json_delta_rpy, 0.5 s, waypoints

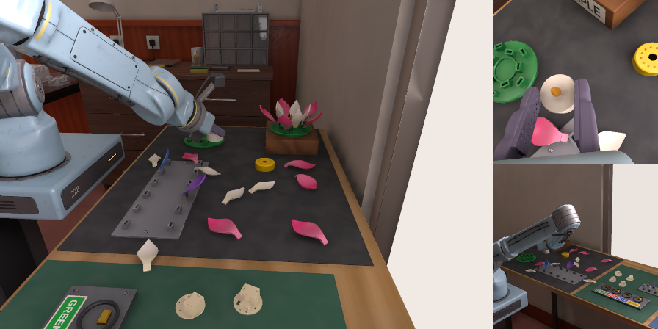R 497 47 79, 45 68 -58, 83 -56 -1, 35. Camera 609 -618 324, -6 90 -44, 100 7 0

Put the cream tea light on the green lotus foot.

{"arm": {"position": {"x": -30.2, "y": 85.7, "z": -11.6}, "rotation": {"roll": 0.1, "pitch": 0.4, "yaw": 19.0}, "grip": 0.41}}
